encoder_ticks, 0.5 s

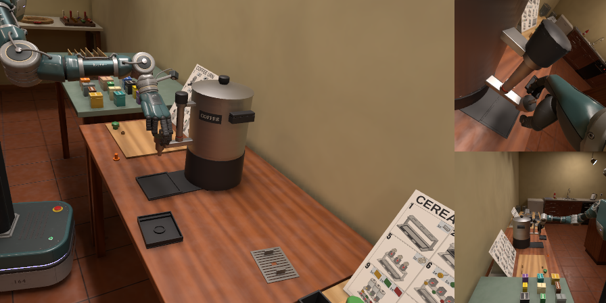R joints 30 50 -27 79 19 -85 79, 562 -486 187, 0 0 -100, 35 -94 0, 51, tips 14 14 124, 24 80 125, 6 80 125, -10 41 63, -22 39 57. Torso joints 809. Base. Camera 448 -1479 656, 29 85 -45, 96 -27 12
2395,2614,1740,2945,2260,1084,2945,51,14,14,124,24,80,125,6,80,125,-10,41,63,-22,39,57,809,0,0,2048

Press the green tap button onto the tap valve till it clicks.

2414,2636,1757,2999,2280,1022,2927,51,14,13,124,24,80,125,6,80,125,-10,40,66,-21,40,59,809,0,0,2048
